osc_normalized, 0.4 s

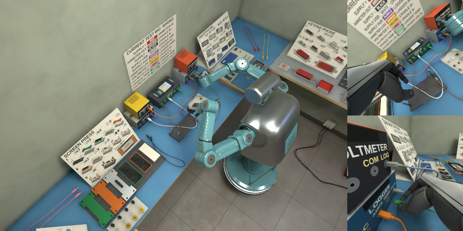R 713 -90 43, 64 -4 -77, -7 -100 0, 1, tips 15 34 124, 17 55 126, 6 45 63. L 470 309 224, 0 -3 -100, -100 -7 0, 11, tips 15 -28 124, 15 -65 126, 6 -43 74. Base. Camera 55 1002 1474, 34 -41 -85, -77 -63 -1

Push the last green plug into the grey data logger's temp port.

[0.061, -0.014, -0.004, 0.000, 0.000, 0.000, 1.00, 0.000, 0.000, 0.000, 0.000, 0.000, 0.000, 0.000, 0.000, 0.000, 0.000, 0.000, 0.000, 0.000, 0.000, 0.000, 0.77, 0.000, 0.000, 0.000, 0.000, 0.000, 0.000, 0.000, 0.000, 0.000, 0.000, 0.000, 0.000]
